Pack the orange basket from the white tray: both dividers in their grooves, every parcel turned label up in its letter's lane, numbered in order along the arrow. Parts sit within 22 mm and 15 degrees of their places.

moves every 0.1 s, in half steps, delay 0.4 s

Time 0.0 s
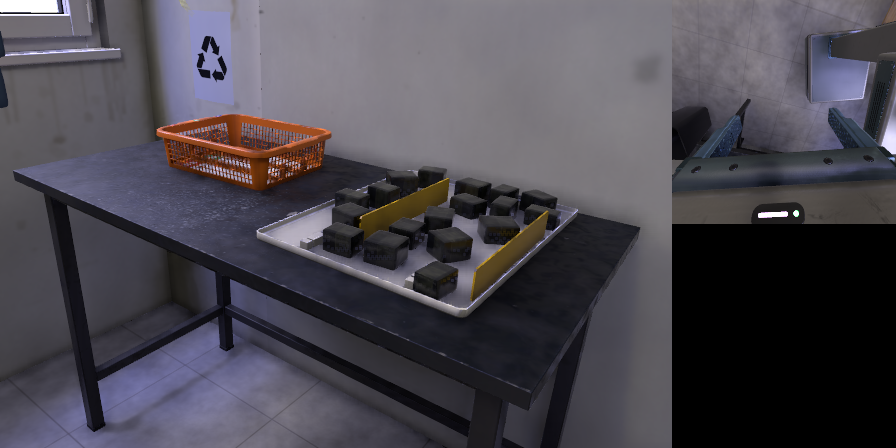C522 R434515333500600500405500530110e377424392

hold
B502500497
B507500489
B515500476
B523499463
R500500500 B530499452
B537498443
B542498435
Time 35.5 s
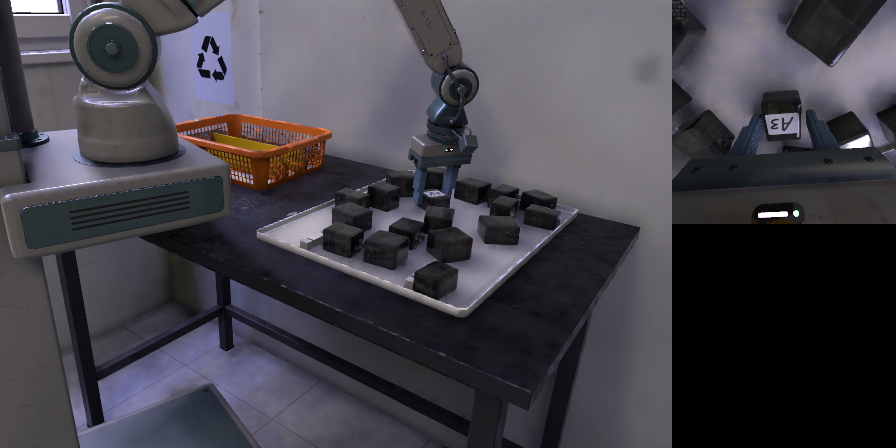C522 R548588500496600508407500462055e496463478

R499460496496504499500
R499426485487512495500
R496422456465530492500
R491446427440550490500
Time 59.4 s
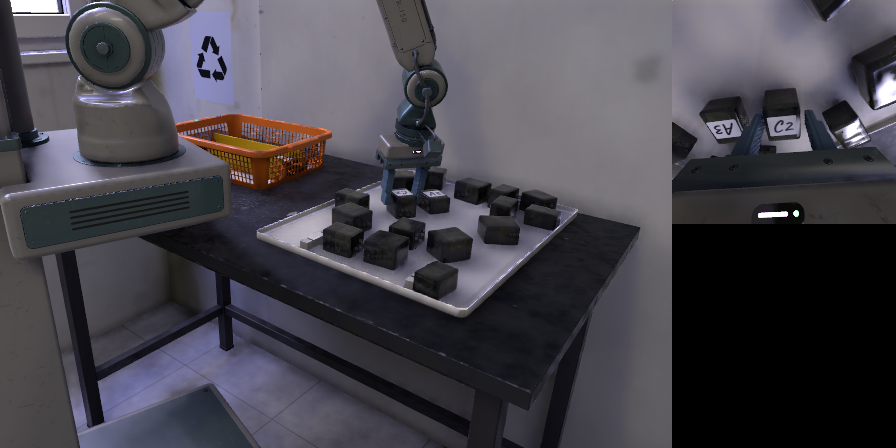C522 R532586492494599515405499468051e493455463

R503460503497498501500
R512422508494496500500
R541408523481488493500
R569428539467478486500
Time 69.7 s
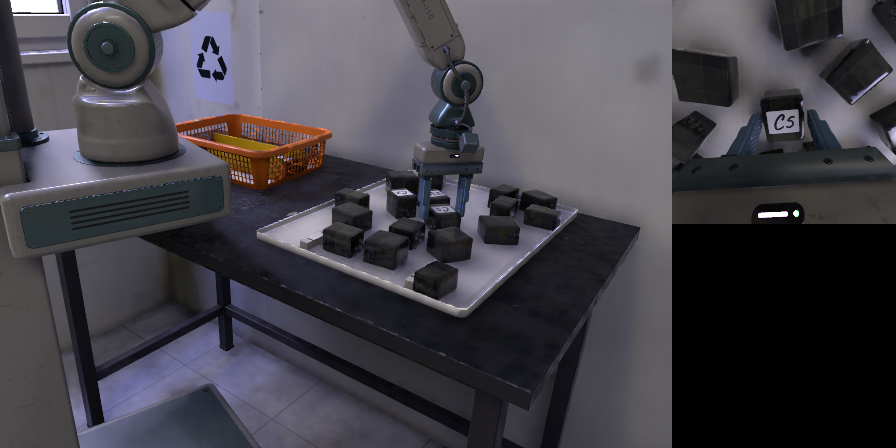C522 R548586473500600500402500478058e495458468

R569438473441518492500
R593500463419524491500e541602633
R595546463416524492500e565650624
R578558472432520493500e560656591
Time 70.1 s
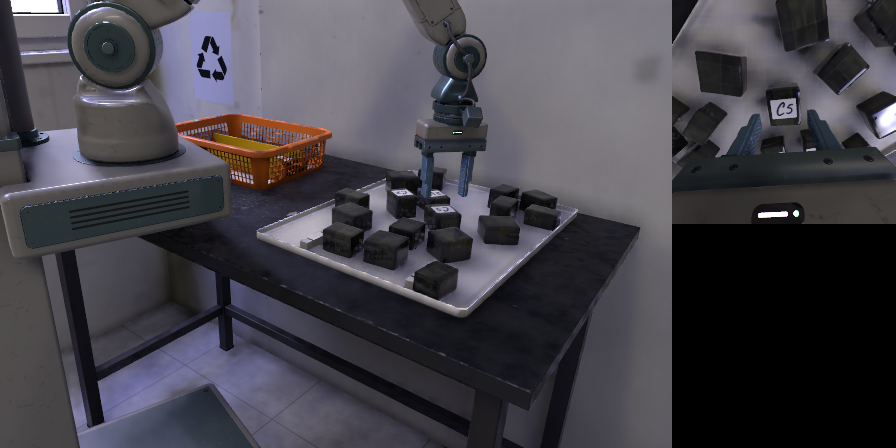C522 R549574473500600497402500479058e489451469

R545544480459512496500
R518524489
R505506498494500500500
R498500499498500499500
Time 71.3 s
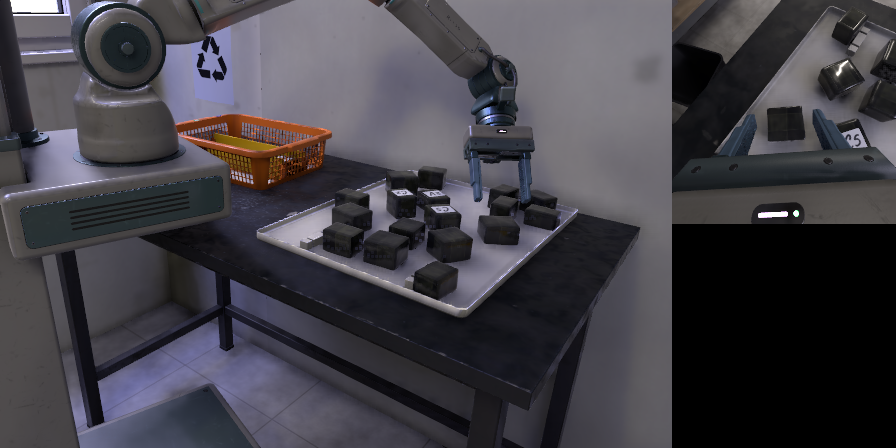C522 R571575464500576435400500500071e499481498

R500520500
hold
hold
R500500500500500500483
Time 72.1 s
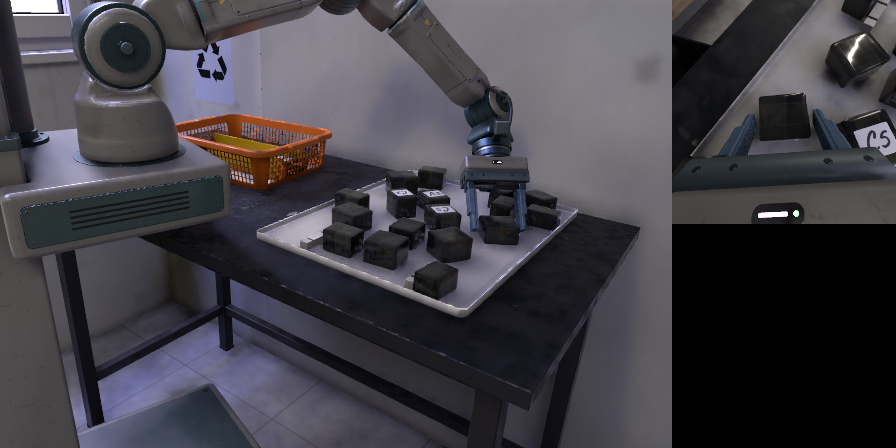C522 R572588464501576435400501500071e502490498

R500468500521500501495
R498442499542500500500
R499430497570502501500
R498434499591502500500
R501450498600500499500
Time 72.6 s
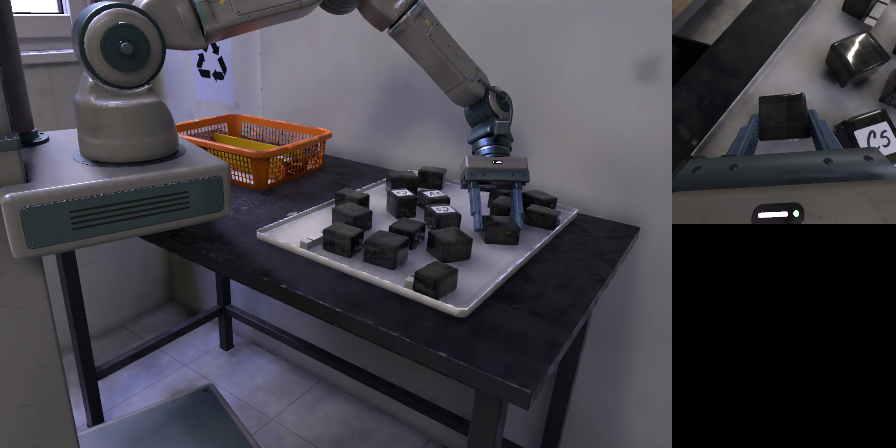C522 R572588464501577436400501500058e502490498

R501464498600500499500
R502482501599500501500
R502494501600500499500
R502530501592500498500
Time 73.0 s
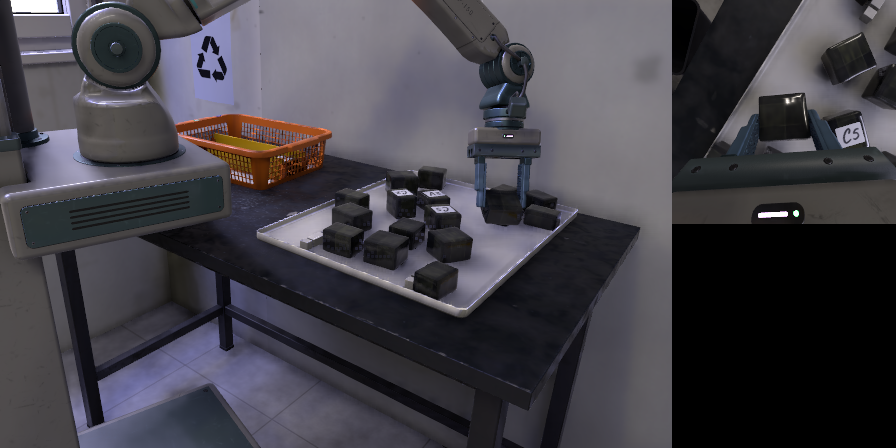C522 R571577464500596474400500501058e500468476

R503562499581500499500
R501574503559500500500e515628408
R500558500537502498500
R499530502
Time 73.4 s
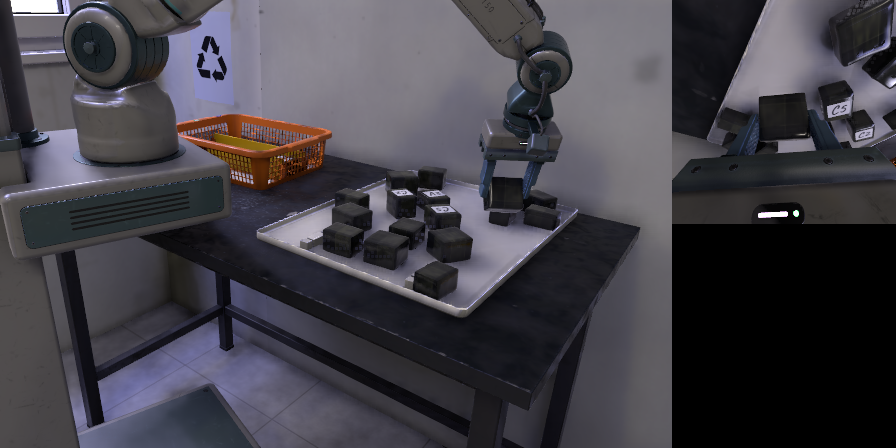C522 R571572464499591540400499500058e500468436

R500512500504500499500
hold
hold
R497500501474500502510
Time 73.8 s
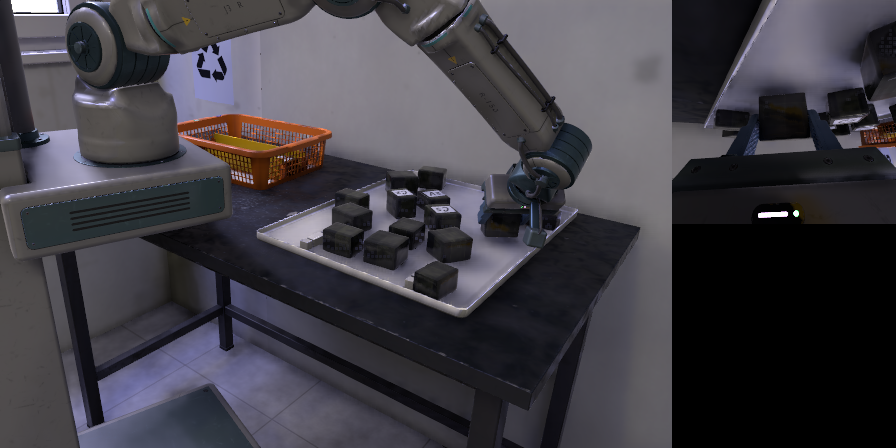C522 R571584464500566575400500500058e503490415

R497502503444500502500
R498502506417498501500
R499502502403498500500e507402680
R500498500394500499500e501430691
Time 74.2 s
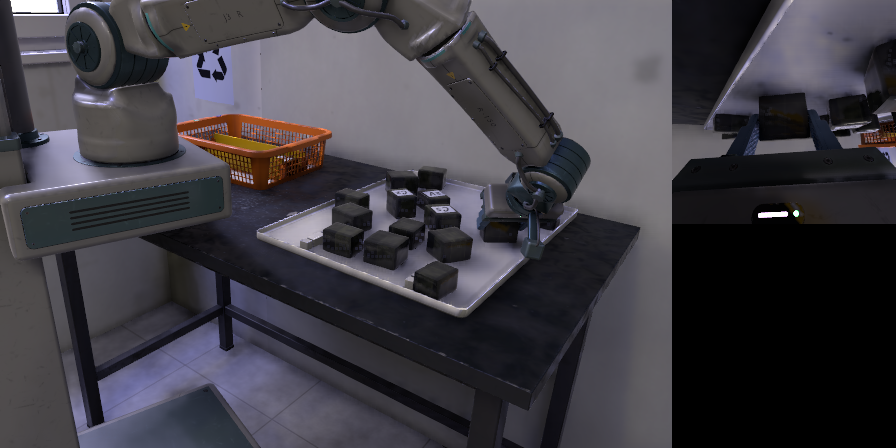C522 R571586464500565576400500500058e503493415

R499496502394500501500e498472682
R502498501394500499500e499514684
R504498499396500500500
R502498501401500499500
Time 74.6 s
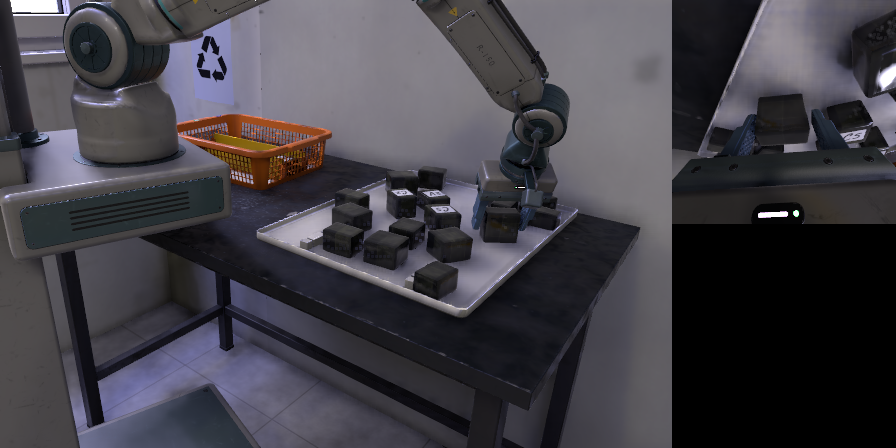C522 R571587464499593536400499499068e505475439

R502496501410498498500
R502496501439498498500
R500496500473500499500
hold
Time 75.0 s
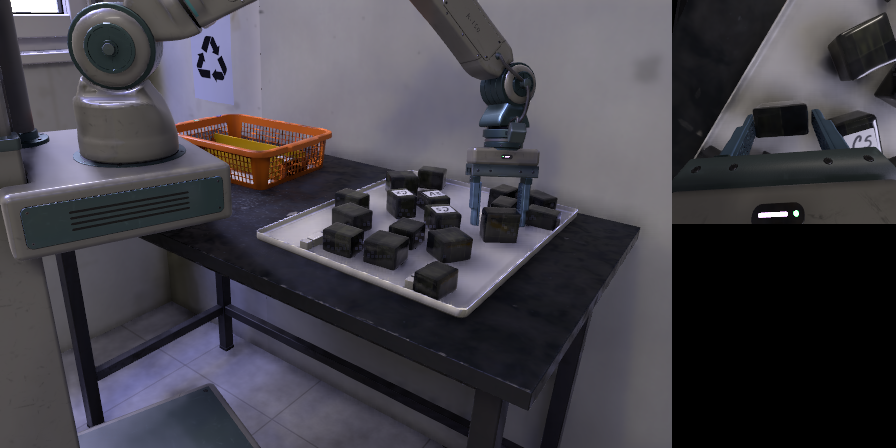C522 R571586464499594466400499500068e504475475

hold
R501502503500500500487
hold
R500500500
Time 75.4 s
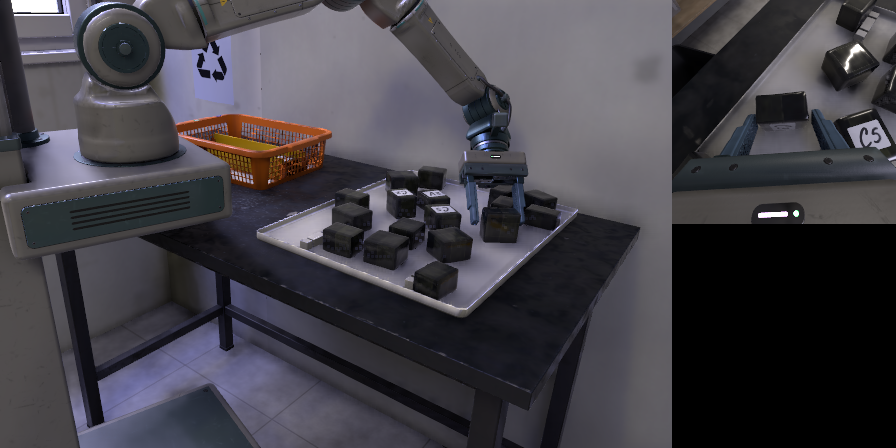C522 R571585465500571430400500500068e503489495

hold
R500500500502500501496
R501492498528500499500
R499484497559500500500
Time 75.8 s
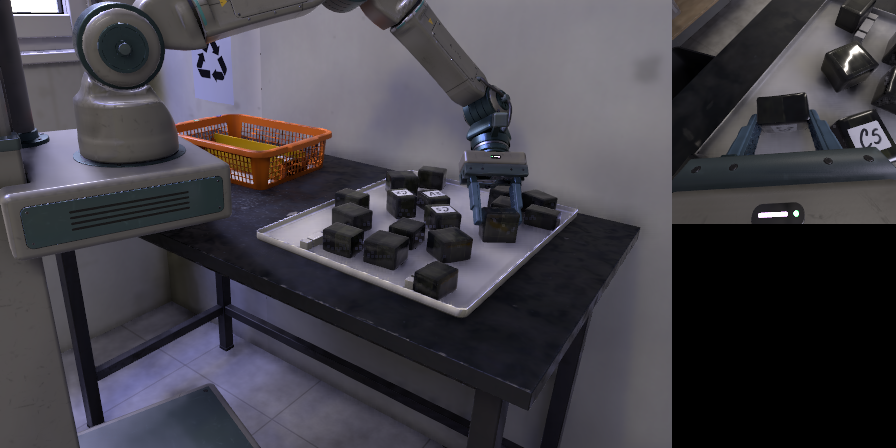C522 R571585464500571429400500500058e503490495

R498480495585500500500
R499486496597500500500
R501494496604500500500e499448313
R502502494608500500500e499488320
R501512496606500499500
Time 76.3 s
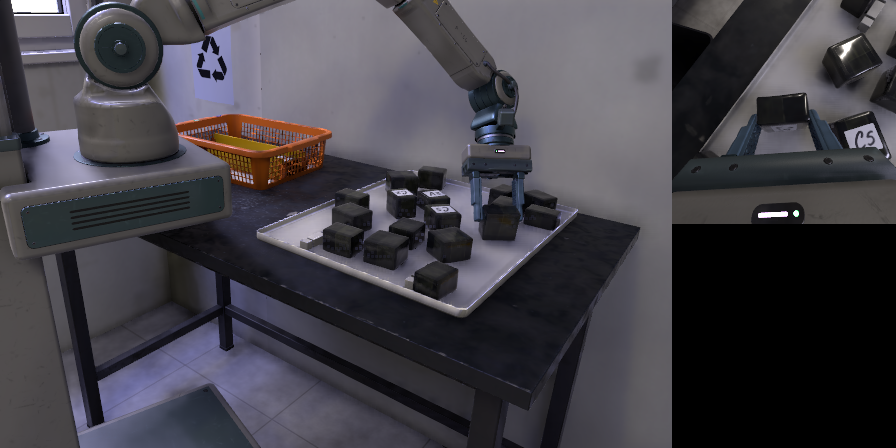C522 R571584464500587450400500500058e503481488

R501520498604500498500e505582303
R503518497590500497500e497600332
R503514499568500498500
R502510501539500499500
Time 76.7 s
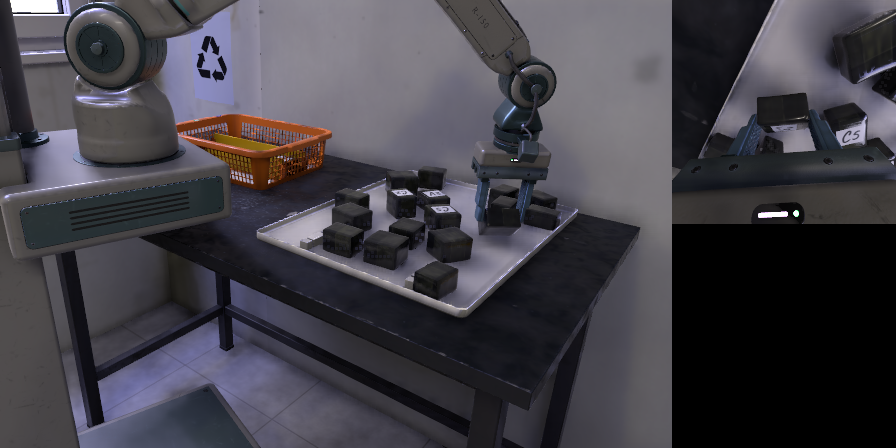C522 R571584463499598519400499499058e504469453

hold
R500502500503502499500
hold
R500502500500500500510
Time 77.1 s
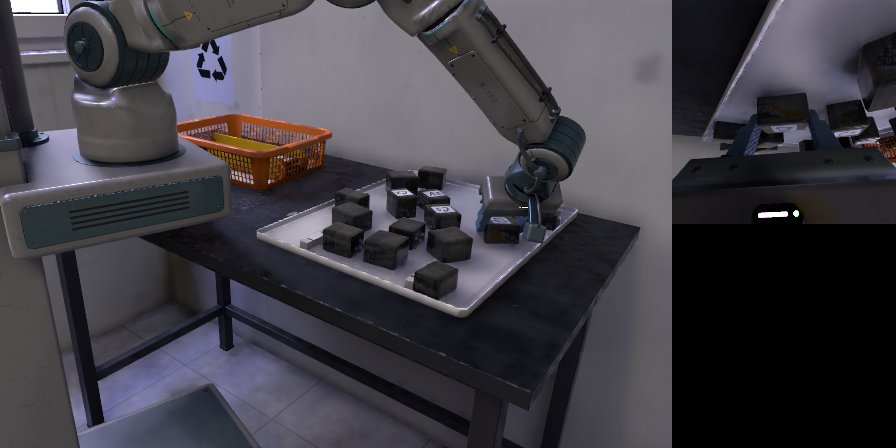C522 R571587463499573568400499499058e504486420

R499504502484498499500
R499504504462500499500
R498502506437500499500
R499502504419500501500
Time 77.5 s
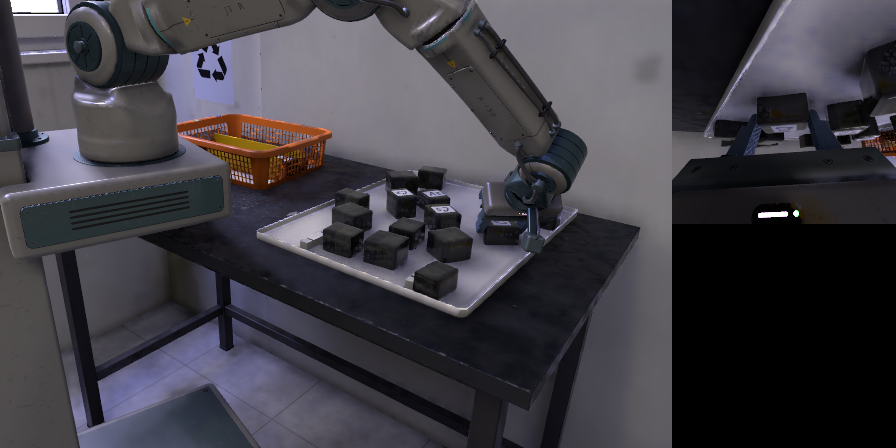C522 R571587463500571571400500499058e504490417

R501500503415500500500
R501498503420500500500
R500496500443500499500
R502496501473500499500
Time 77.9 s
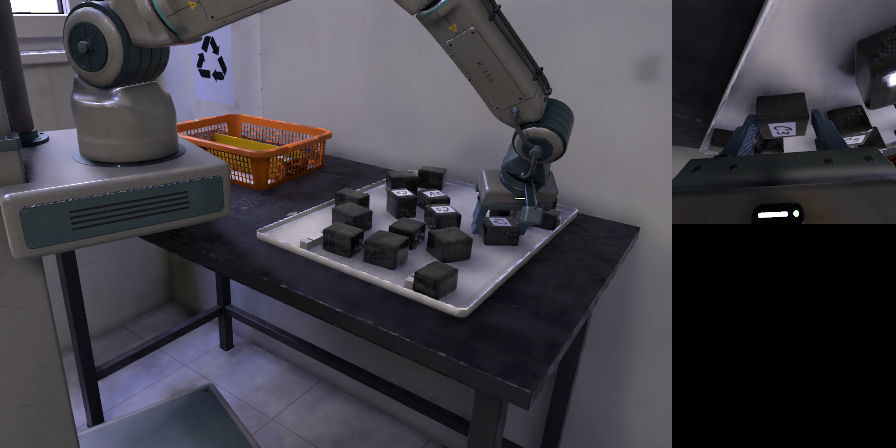C522 R571588463500589546400500499068e505481428

hold
R499502496
R498500499
R497470501497502501500
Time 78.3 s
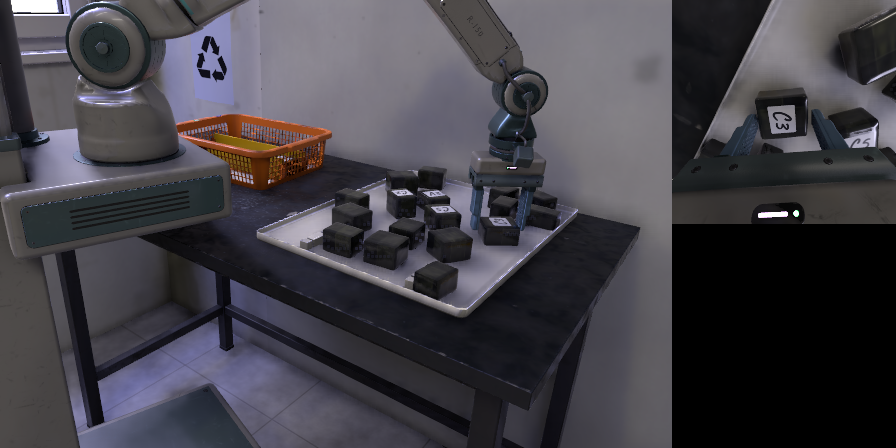C522 R571587464500600501400500499068e505471460

R498426499496504501500
R482402490484524503500
R461408474466554505500
R445446462451578513500
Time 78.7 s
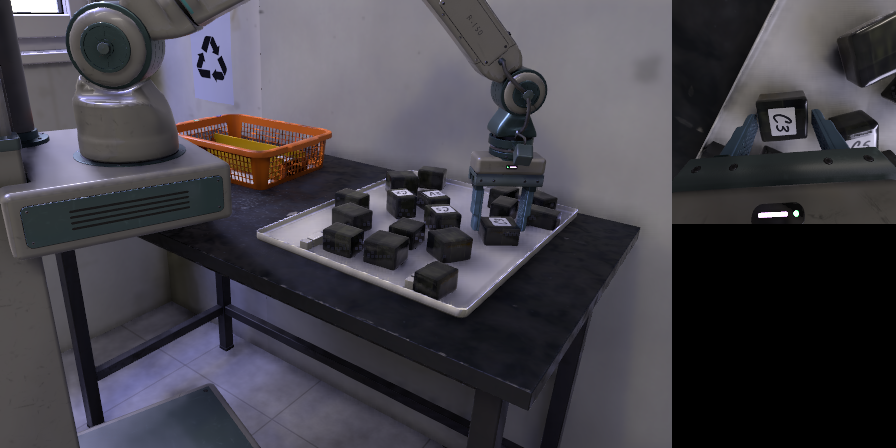C522 R571587463500600500400500499068e504471462

R437488455445590523500
R435520450446596534500
R433528449449596542500
R437526455459590545500
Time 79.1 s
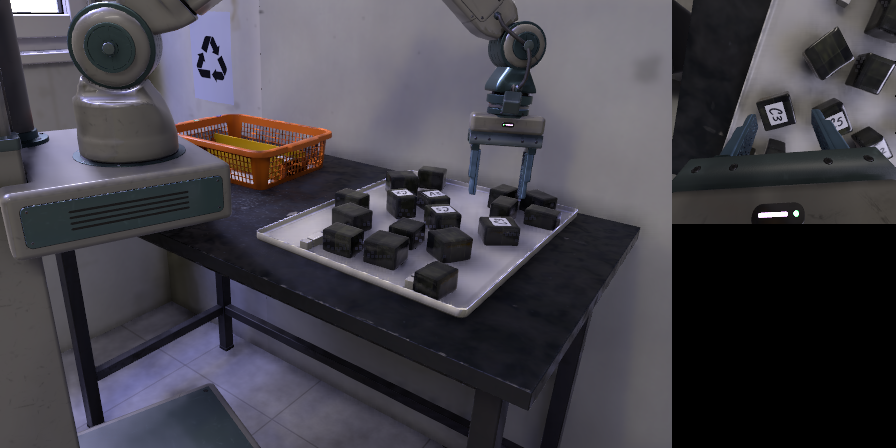C522 R566569460496599485403500524068e498462469

R444522459472578543500
R463516472485552531500
R481508487493524514500
hold
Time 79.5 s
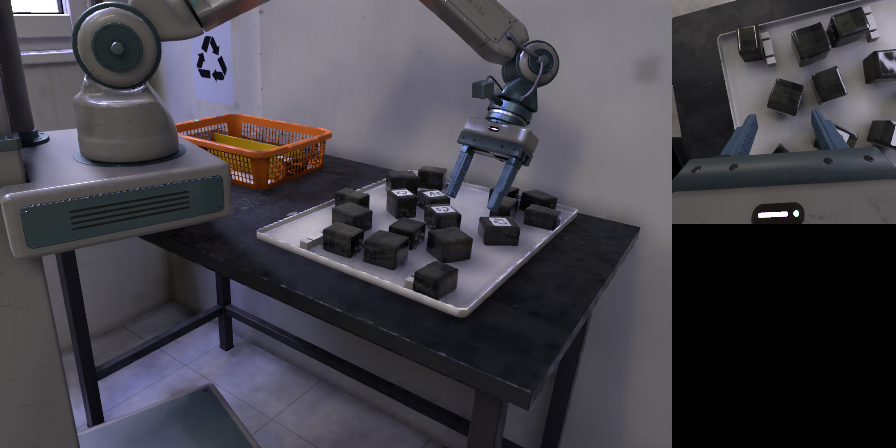C522 R553572451456583466439500579068e502474481

hold
R503532499502498501496
R503560499
R500568500502498501500
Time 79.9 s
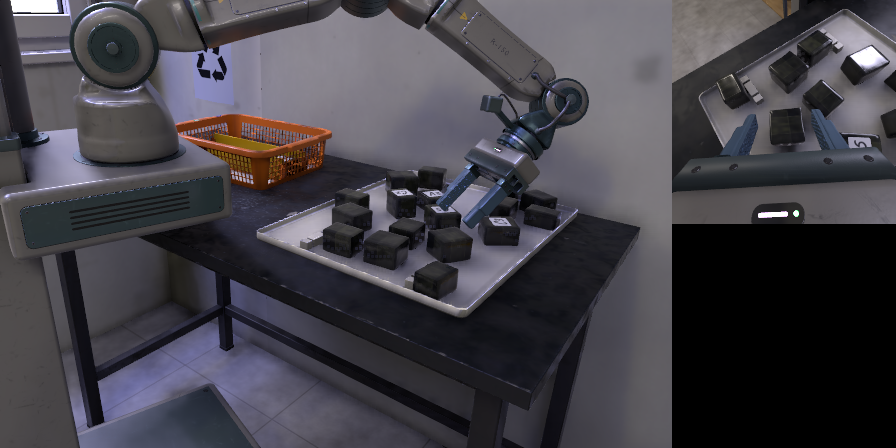C522 R546575446433571476467501594068e510490474

R500552500
R500528500
hold
R500500500
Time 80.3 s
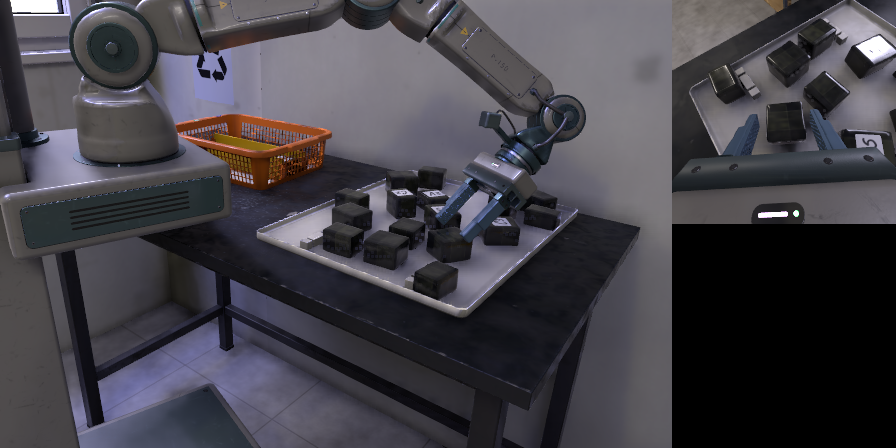C522 R547582446433570476466500594064e512495474

hold
R500500500500500500483
hold
hold
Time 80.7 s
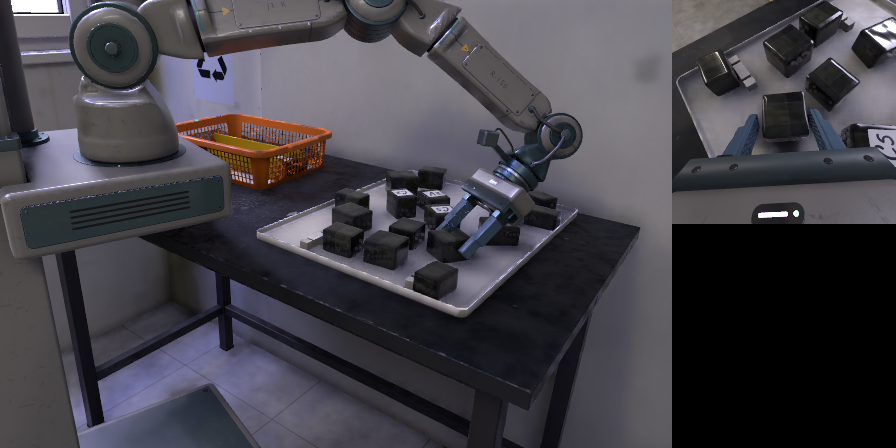C522 R547587446434571475465500594064e513499473

hold
R500496500501498496494
R500476500509486480500e479428524
R500452500518470460500
R503440499531456441500
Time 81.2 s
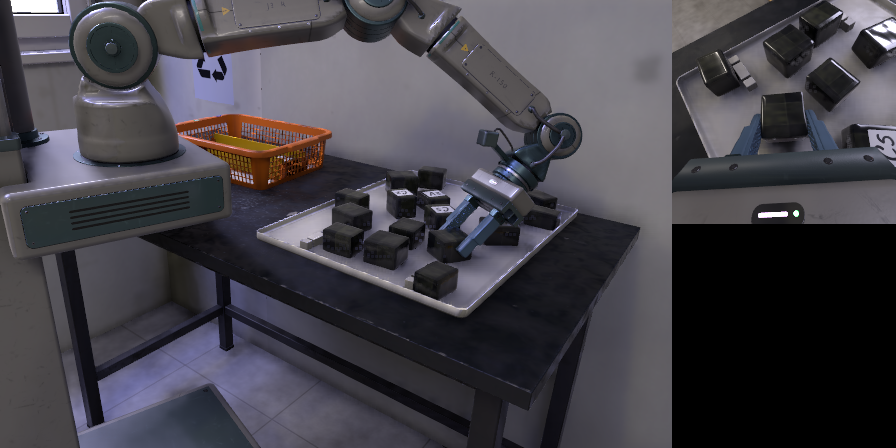C522 R547588446434571476465500594052e513499473

R504450495543448432500
R505470491550448435500
R505486491552452442500
R506498494553456453500e455436362
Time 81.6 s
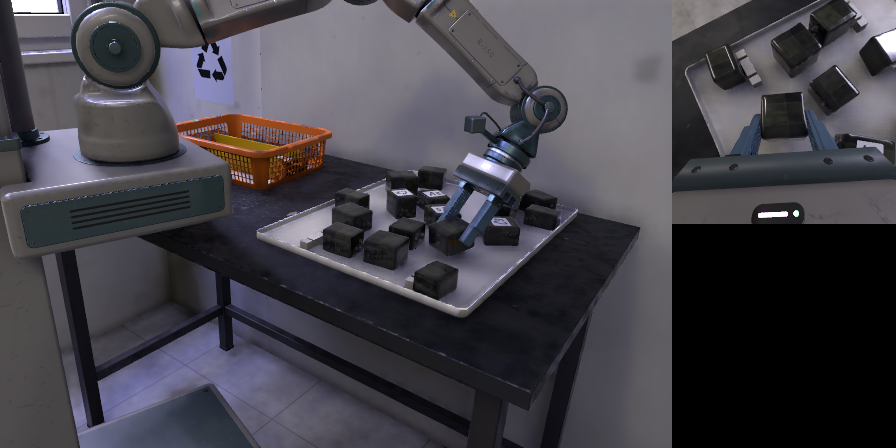C522 R547582446451584475453499588052e508486477

R507502492550458460500e468470360
R507504492550462467500e479496359
R506512494553462470500e486524347
R504526495558460474500
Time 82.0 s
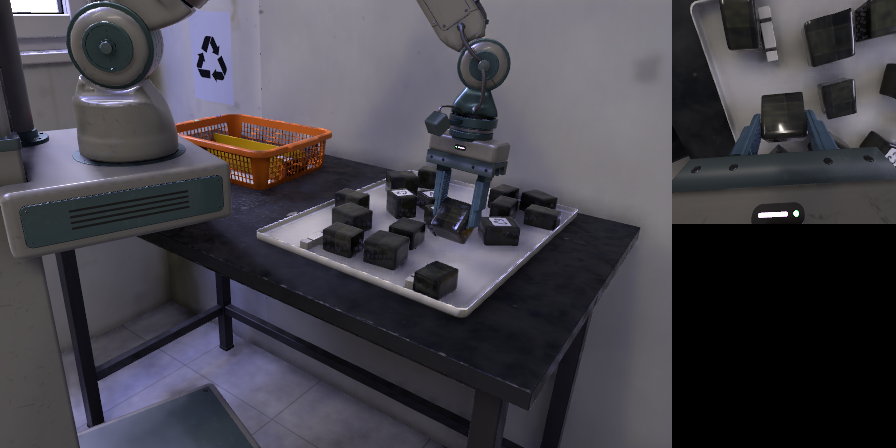C522 R548577445498600499424499565052e493455463

R504536495560460474500
R504534495554466479500
R503532497545474486500
R502524501528484493500
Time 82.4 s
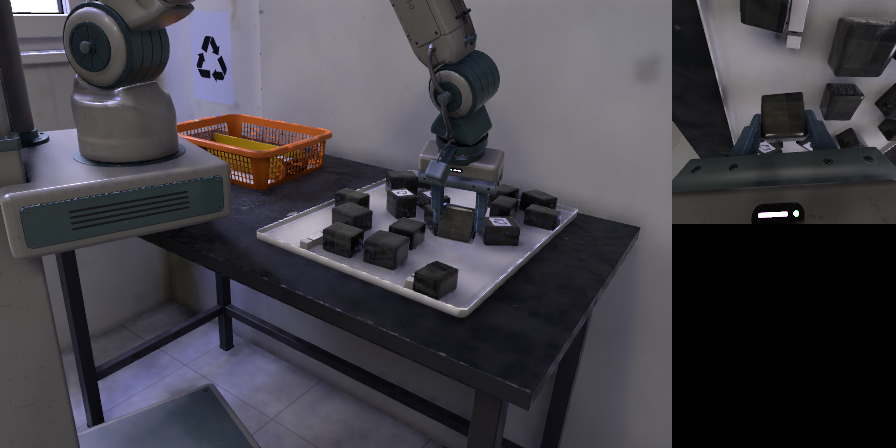C522 R549578444515592536409499540052e488452435

hold
hold
hold
R500502500
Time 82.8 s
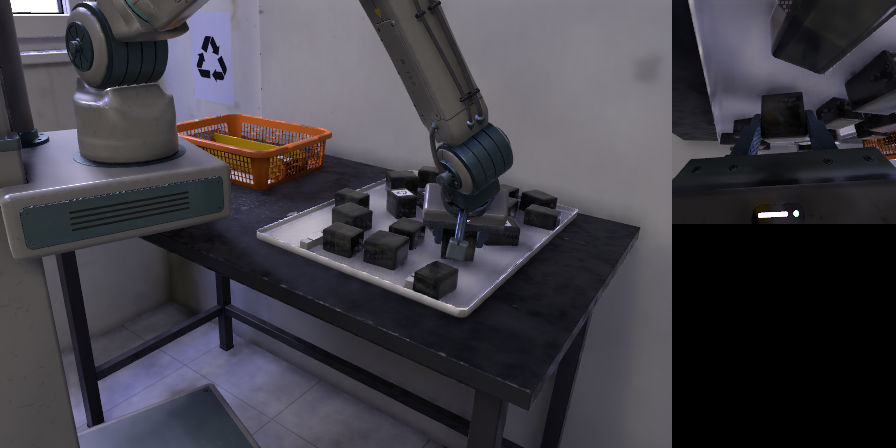C522 R549585443514573568402501519052e489470407

hold
hold
R500502500
hold
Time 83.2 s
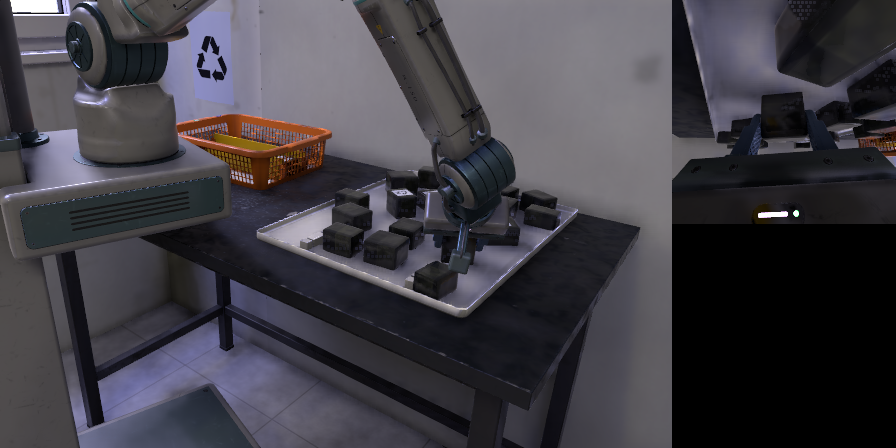C522 R549586443513571569402501518052e489474405

hold
R499504502475500506510
R499504502449498512500
R500502506425498514500e527420647
R499500502414500517500e525430672
R500498500409500517500e525452689
R501498503410500515500e524482693
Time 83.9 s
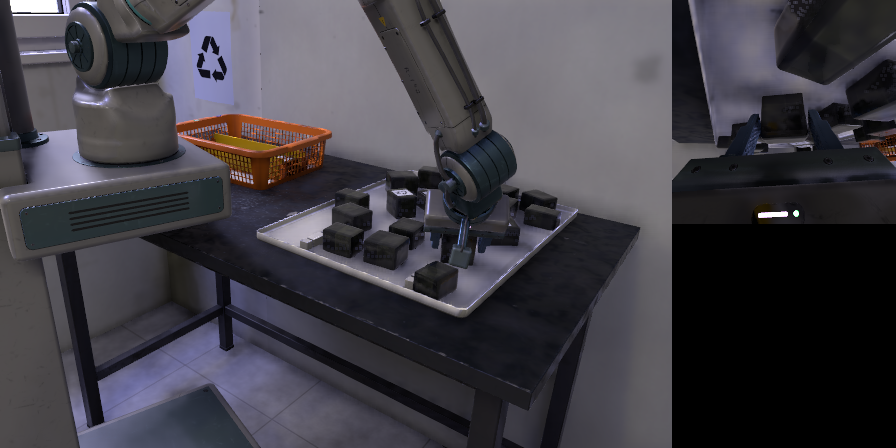C522 R549586442511578562402500518062e490472407

R503498503410500515500e522512692
R502498501407500516500e522546688
R503498499405500518500
R503498499408500515500e515600670
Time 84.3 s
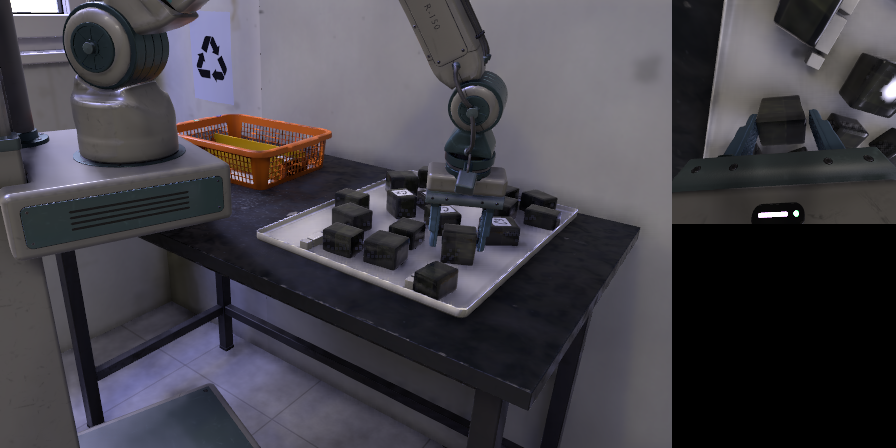C522 R549587443500600509401499517062e495459439

R502494501431500510500
R503496499463500504500
R501496498
hold
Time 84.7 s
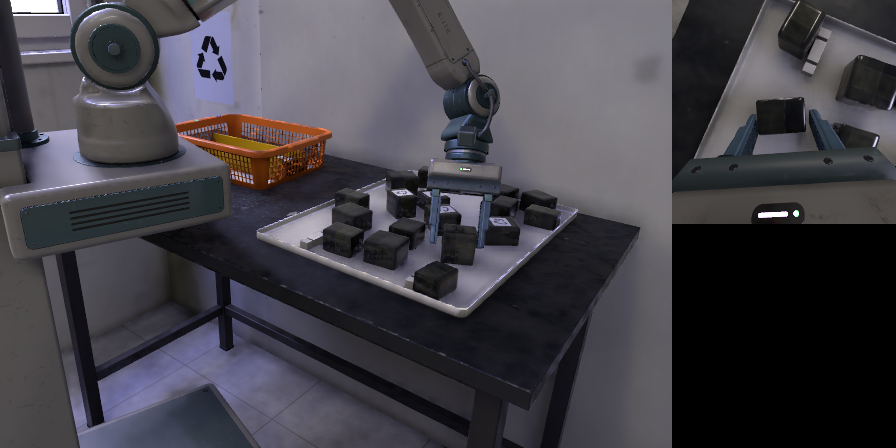C522 R549587443490585449402499518062e499466476

hold
hold
R501500498
R499500497
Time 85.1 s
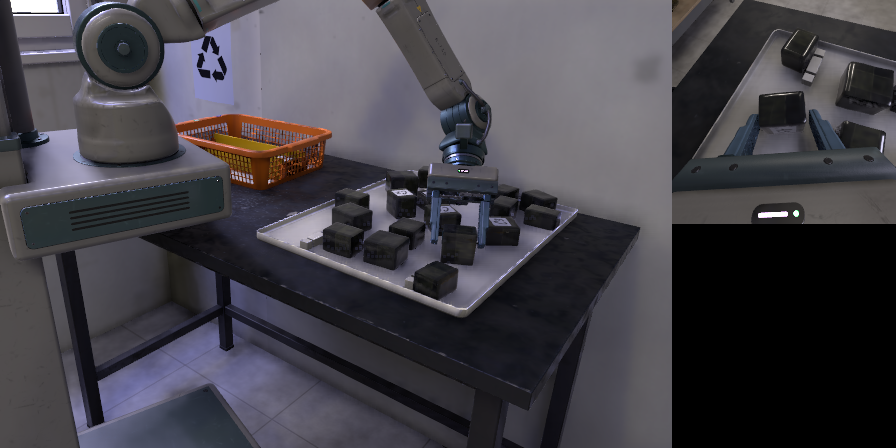C522 R549586443487571430402500518062e500478492

hold
hold
hold
R500500500500500500487
hold
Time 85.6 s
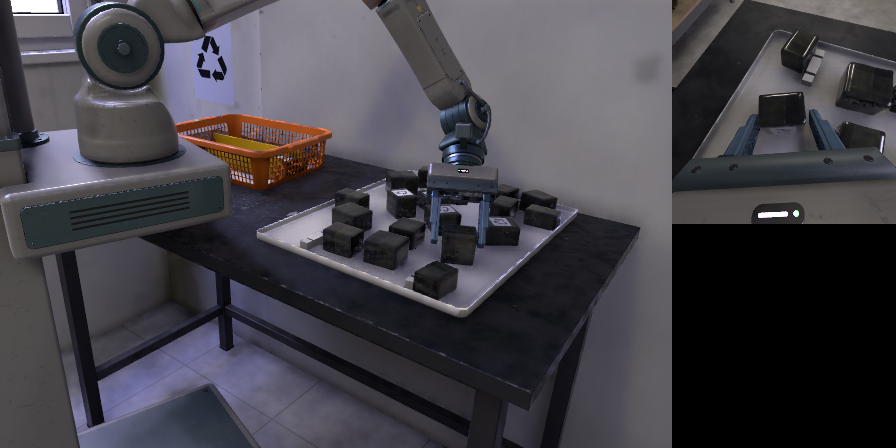C522 R549586443487571430402500518062e500478492

hold
hold
R500494500518500498500
R500482500545500492496
R499476497574500488500e480394368
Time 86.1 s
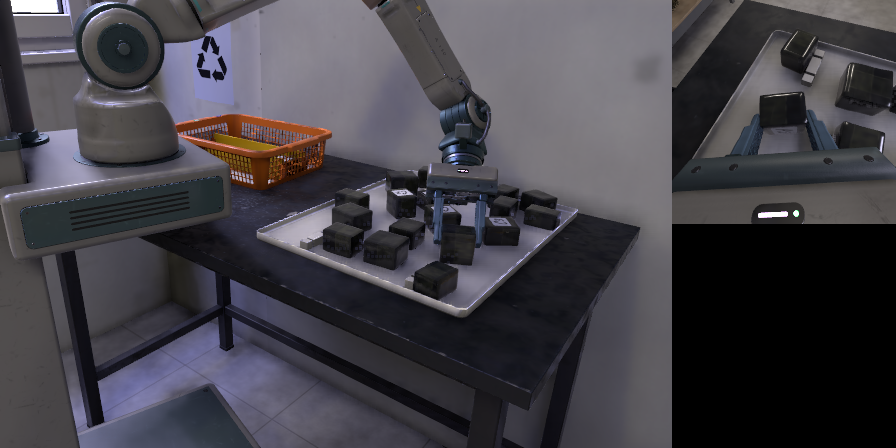C522 R549586443487571430402500518052e500478492

R499480497590500485500e474400338
R501488498597500483500e473428323
R501498498595500482500e477464316
R501504496591502481500e480498313
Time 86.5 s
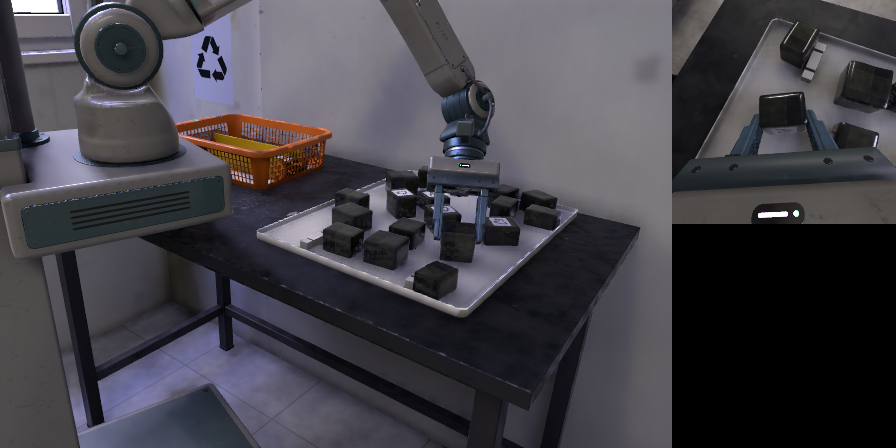C522 R549584443490583446402500518052e499471485

R501512498589502482500e484532314
R503518499586500483500e483564312
R503518499577500485500
R503516499564502486500
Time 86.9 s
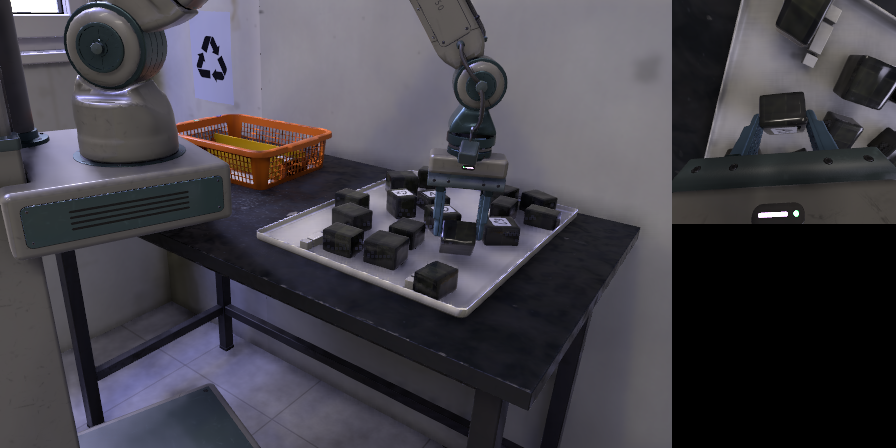C522 R548583443500600507401498517052e495456452

R502510501544502490500
R501506503521500495500
hold
R499502502
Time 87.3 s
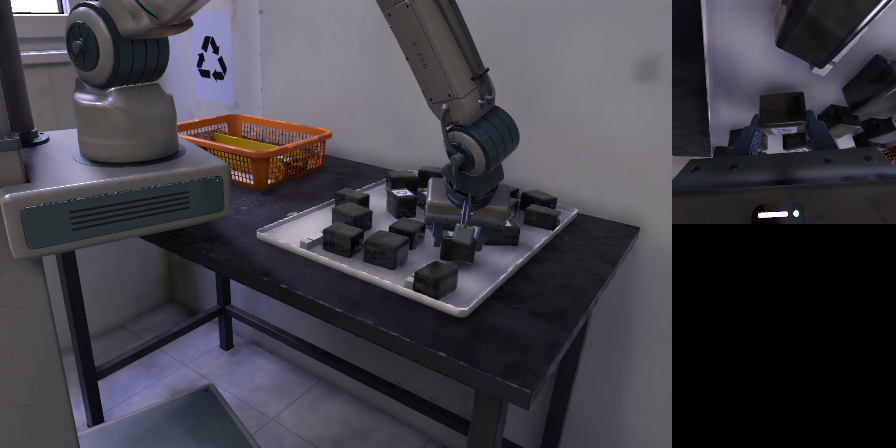C522 R549586442509580559401499517052e492466416

hold
R499502502489500502510
R497502501468500508500
R497502501443500512500
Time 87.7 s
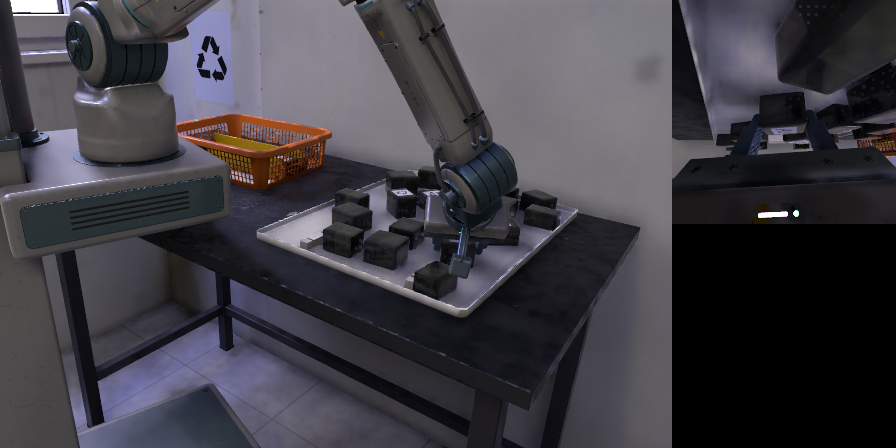C522 R549587443512571570401500517052e490475404

R499500502423500515500e527420660
R499496502414500515500e525434678
R501496503417500513500e520460679
R502494501437500510500
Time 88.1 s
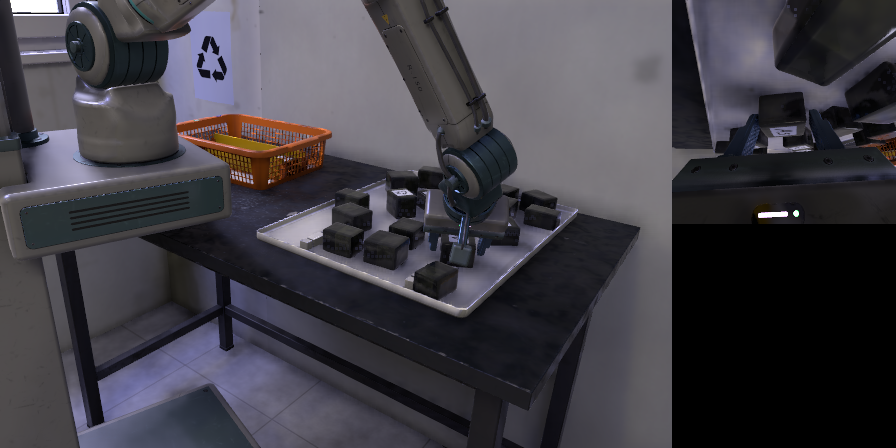C522 R549587443510580559402499517062e491471409

hold
hold
R499500496498500499500
hold
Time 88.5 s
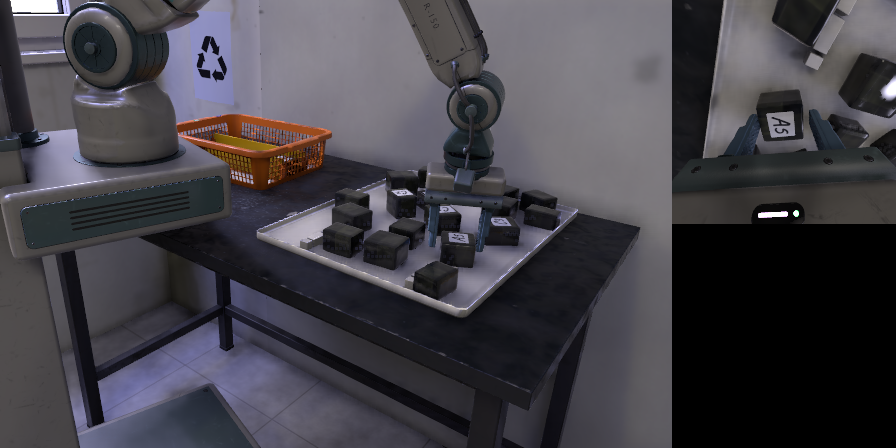C522 R548587443501600508402500518062e495459441

hold
R501456498
R497412501497502501500
R482386515482510504500
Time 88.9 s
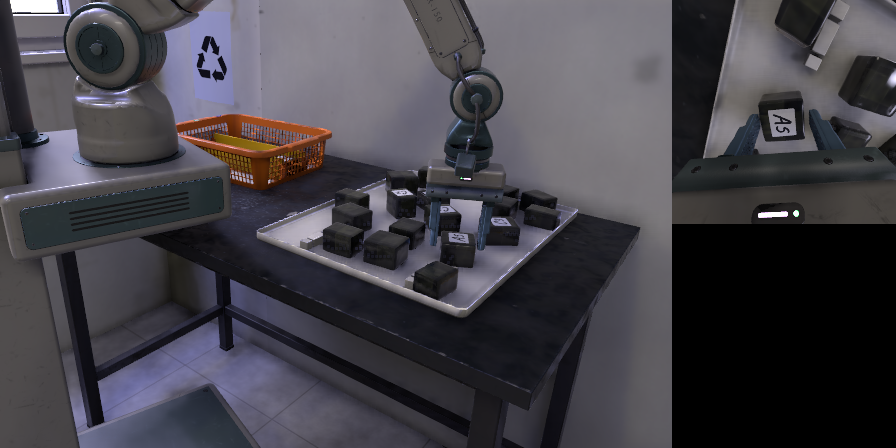C522 R549586443500600500402500518062e496458451

R464402532462520512500e448450601
R449458550444532521500e479494626
R437516554432540525500e515548645
R437548552431540529500e535586648
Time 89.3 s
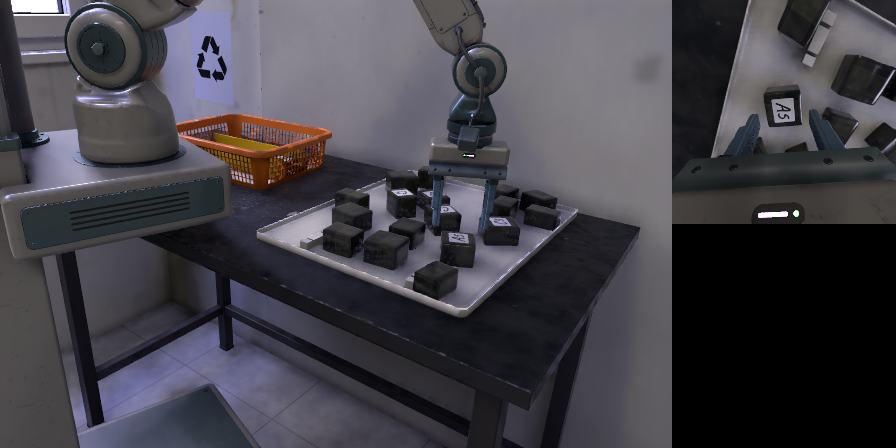C522 R548575443500600498402500519062e492453453

R445550549440536528500
R459536532459526522500
R481518512
hold
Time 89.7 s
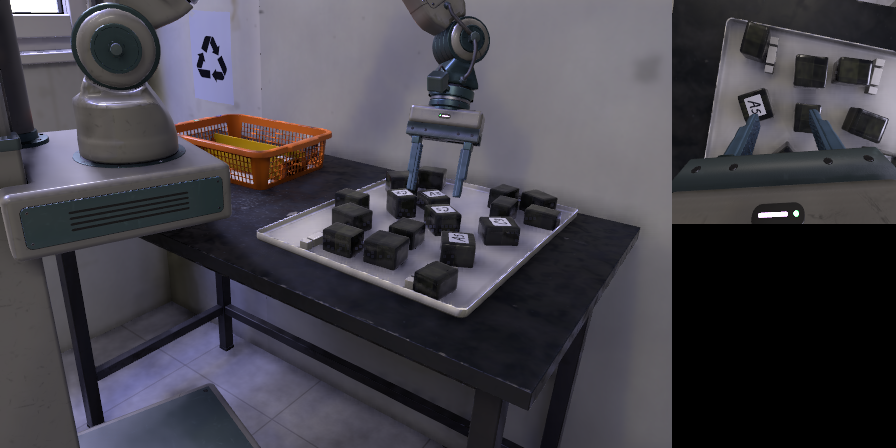C522 R537569452482591462409499541062e487450476

R499500497500500500500
hold
R500500500500500500495
R503520499
